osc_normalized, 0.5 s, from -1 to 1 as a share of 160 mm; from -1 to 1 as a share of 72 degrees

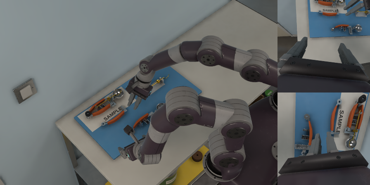R 554 158 98, 8 36 -93, 94 28 19, 20. L 369 323 172, 64 -21 -74, -26 -97 5, 94. Base. Camera -239 803 1446, 48 -41 -78, -68 -73 -3

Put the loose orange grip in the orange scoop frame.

[0.178, 0.116, -0.083, 0.392, 0.085, -0.218, 0.58, 0.000, 0.000, 0.000, 0.000, 0.000, 0.000, -1.00, 0.000, 0.000, 0.000]
